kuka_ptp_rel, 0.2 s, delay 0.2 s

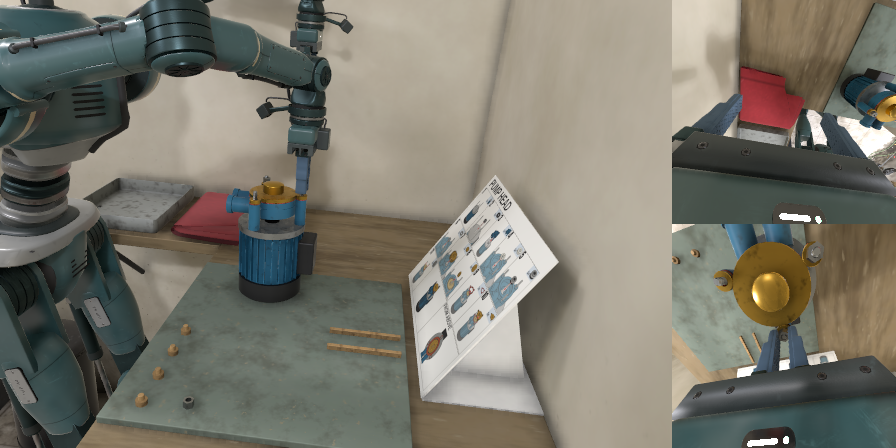R joints 107 2 -110 74 -67 78 67, 484 38 244, -1 0 -100, 2 100 0, 13. L joints -25 129 31 92 125 -88 20, 440 373 397, 0 0 -100, 0 -100 0, 110. Torso joints 469. Base. Camera 602 -899 553, -5 93 -38, 99 8 8

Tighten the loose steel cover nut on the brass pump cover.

R: PTP_REL {A1 1.49, A2 -0.58, A3 -2.24, A4 0.12, A5 2.31, A6 -1.64, A7 22.73}
R: GRIP(7.4)
